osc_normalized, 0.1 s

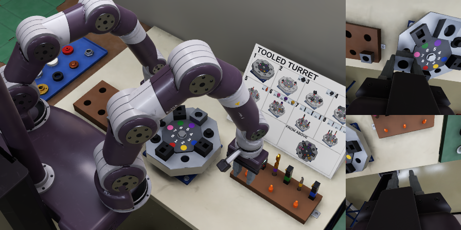R 332 -365 258, -1 0 -100, 1 -100 0, 31. L 424 34 156, 0 1 -100, 0 -100 -1, 44. Base. Camera -292 -690 1362, 47 43 -77, 64 -77 -4

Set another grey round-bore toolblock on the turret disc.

[0.000, 0.000, 0.000, 0.000, 0.000, 0.000, 0.33, -0.001, -0.009, -0.001, 0.000, 0.000, 0.000, 0.32, 0.000, 0.000, 0.000]
